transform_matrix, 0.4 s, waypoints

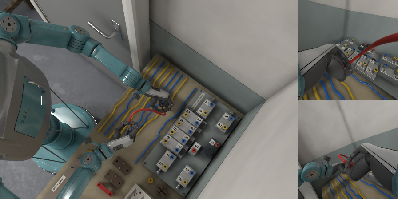R 503 -3 211, 21 93 -29, 94 -11 31, 0, tips 17 41 106, 18 57 108, 7 45 63. L 633 64 98, 23 -72 -66, -94 -34 5, 0, tips 18 -41 105, 18 -57 108, 6 -45 63. Base. Camera 609 -228 1406, -3 26 -97, 100 8 -1
right matrix: -0.256 0.944 0.206 0.503 0.339 -0.112 0.934 -0.003 0.905 0.309 -0.292 0.211; gripper: 0.000; thumb: 0.017 0.041 0.106; index: 0.018 0.057 0.108; middle: 0.007 0.045 0.063
left matrix: 0.261 -0.938 0.229 0.633 -0.607 -0.344 -0.716 0.064 0.750 0.048 -0.659 0.098; gripper: 0.000; thumb: 0.018 -0.041 0.105; index: 0.018 -0.057 0.108; middle: 0.006 -0.045 0.063
base: 0.000 0.000 0.000

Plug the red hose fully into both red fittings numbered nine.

right matrix: -0.059 0.921 0.386 0.540 0.310 -0.350 0.884 0.046 0.949 0.172 -0.265 0.186; thumb: 0.023 0.067 0.083; index: 0.025 0.029 0.085
left matrix: 0.245 -0.863 0.442 0.664 -0.397 -0.506 -0.766 0.103 0.884 0.012 -0.467 0.112; thumb: 0.023 -0.067 0.084; index: 0.026 -0.030 0.086; middle: 0.006 -0.044 0.063
